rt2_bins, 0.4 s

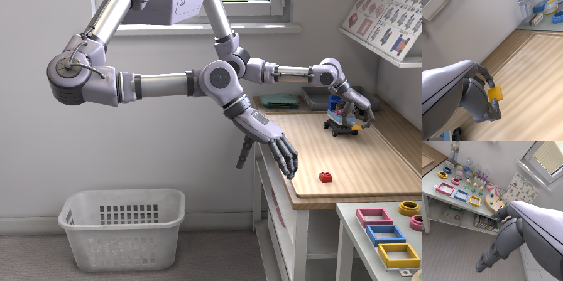R 397 -406 255, 0 0 -100, 100 0 0, 96, tips 15 -12 123, 26 105 124, 5 106 125, -16 106 122, -40 102 103. L 550 359 114, 1 0 -100, -99 -13 -1, 15, tips 15 -25 109, 22 -65 110, 5 -45 63, -12 -43 56, -28 -40 51. Base. Camera 640 -1540 732, -29 90 -34, 95 31 -1

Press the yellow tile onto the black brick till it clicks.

0 128 128 128 128 128 128 0 128 128 128 128 128 128 128 128 128 128 128 128 128 128 128 111 196 152 127 129 166 255 128 128 128 128 128 128 128 128 128 128 128 128 128 128 128 128 128 128
